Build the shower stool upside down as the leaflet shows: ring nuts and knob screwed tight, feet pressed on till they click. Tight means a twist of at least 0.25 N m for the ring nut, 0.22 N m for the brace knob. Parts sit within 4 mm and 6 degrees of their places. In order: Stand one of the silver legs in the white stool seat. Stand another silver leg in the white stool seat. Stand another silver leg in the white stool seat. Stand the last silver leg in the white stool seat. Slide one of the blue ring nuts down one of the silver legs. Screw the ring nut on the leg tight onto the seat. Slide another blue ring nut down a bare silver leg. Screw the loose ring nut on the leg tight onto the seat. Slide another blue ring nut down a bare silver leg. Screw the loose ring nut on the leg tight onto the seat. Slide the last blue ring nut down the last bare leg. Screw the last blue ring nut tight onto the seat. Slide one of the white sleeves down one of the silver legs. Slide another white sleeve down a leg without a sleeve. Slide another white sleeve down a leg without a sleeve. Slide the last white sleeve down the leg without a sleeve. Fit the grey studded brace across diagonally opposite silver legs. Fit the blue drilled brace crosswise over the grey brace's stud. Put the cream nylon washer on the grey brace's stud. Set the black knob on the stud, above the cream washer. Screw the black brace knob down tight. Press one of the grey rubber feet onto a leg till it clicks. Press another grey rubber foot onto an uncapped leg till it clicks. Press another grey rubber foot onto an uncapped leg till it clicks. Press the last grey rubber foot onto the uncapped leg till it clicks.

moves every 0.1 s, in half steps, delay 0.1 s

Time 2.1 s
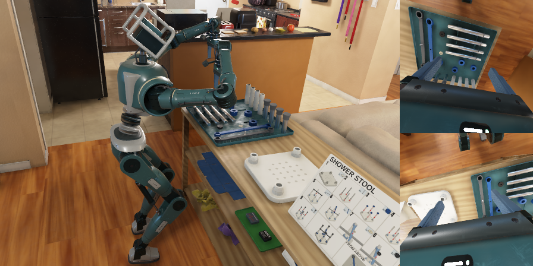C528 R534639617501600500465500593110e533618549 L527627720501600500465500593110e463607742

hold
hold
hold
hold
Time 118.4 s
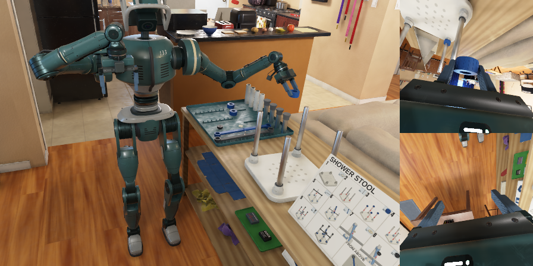C528 R430609527500600499593500536110e363588527 L630641624545571447577499564051e547645680

L534482400498512501500
L534514404497510499500
L530538417499508498500e526468480
L517534451499506498500
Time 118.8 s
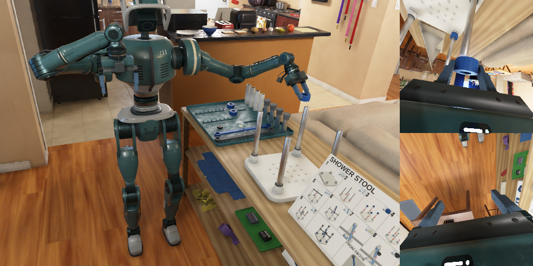C528 R430609527500600499593500536110e363588527 L637640603541571443581500558051e558635673

L506516481
hold
hold
L500506496
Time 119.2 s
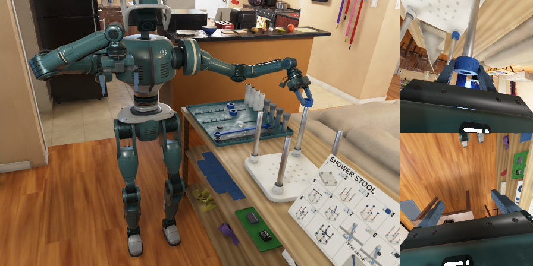C528 R430609527500600499593500536110e363588527 L639643599540571442582500557051e560632671

L500514491
L501526493
L501536497
L500542500
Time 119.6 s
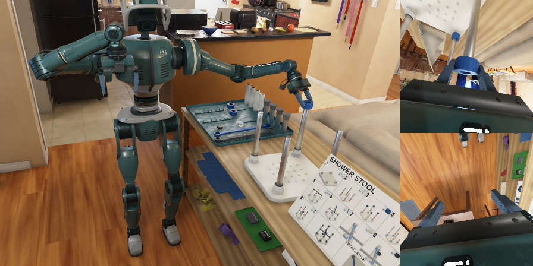C528 R430609527500600499593500536110e363588527 L639648598540571442583500556051e559634671

L500536500
L498522501
hold
hold
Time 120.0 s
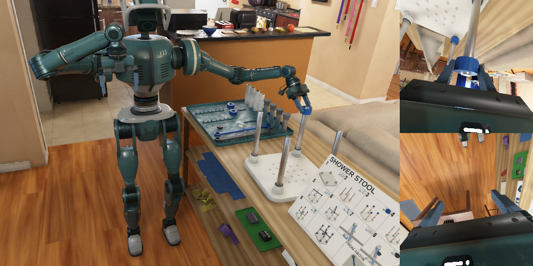C528 R430609527500600499593500536110e363588527 L639653598540571442582500557051e558636671

hold
hold
L500540500
L500578500
L501602502
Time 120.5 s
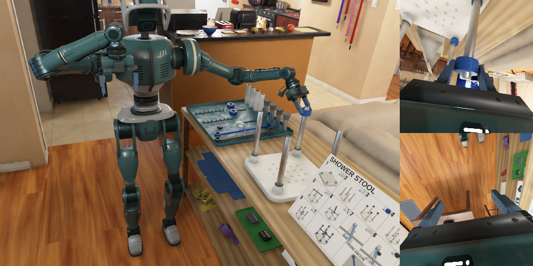C528 R429609527500600499593500536110e363588527 L639658598540571442583499556051e558637671

L500598500
L498596501
L498594501
L500598500
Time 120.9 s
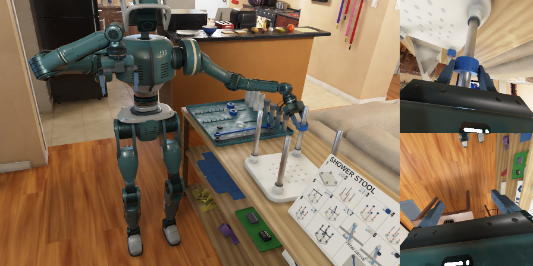C528 R430609527500600499593500536110e363588527 L639681598540571442582499557051e553646669

L500596500
L498598501
L498590501
L500558500
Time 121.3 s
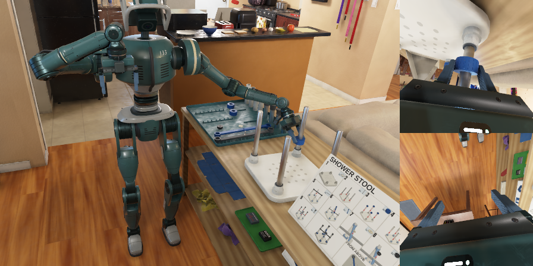C528 R430609527500600499593500536110e363588527 L639699598540571442583500557051e551651665

L500520500
hold
hold
hold
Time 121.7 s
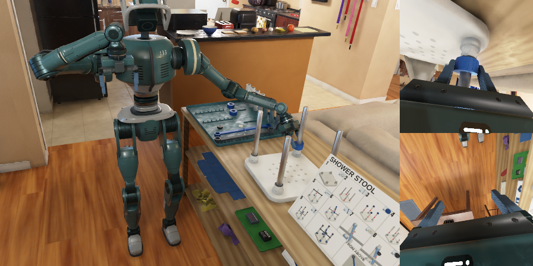C528 R430609527500600499593500536110e363588527 L639703598540571442582499557051e550654663

hold
L501498502
hold
hold
